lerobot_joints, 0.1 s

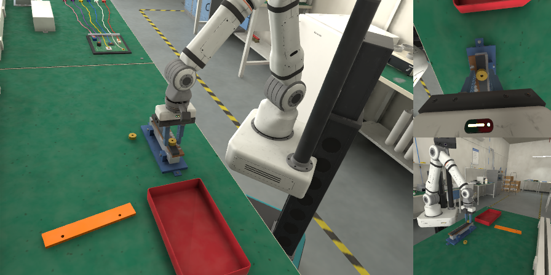R joints -55 18 124 0 38 95, 302 345 82, 0 1 -100, 65 76 1, 31. Torso joints 411. Base. Camera -50 1059 689, 26 -77 -59, -89 -42 15
{"j1.pos": -54.9, "j2.pos": 17.8, "j3.pos": 123.6, "j4.pos": 0.2, "j5.pos": 37.9, "j6.pos": 95.3, "grip.pos": 28, "t1.pos": 411.3, "forward.pos": 0.0, "left.pos": 0.0, "turn_left.pos": 0.0}

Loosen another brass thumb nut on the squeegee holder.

{"j1.pos": -54.9, "j2.pos": 17.8, "j3.pos": 123.7, "j4.pos": 0.0, "j5.pos": 37.8, "j6.pos": 125.4, "grip.pos": 28, "t1.pos": 411.3, "forward.pos": 0.3, "left.pos": 0.0, "turn_left.pos": 0.0}
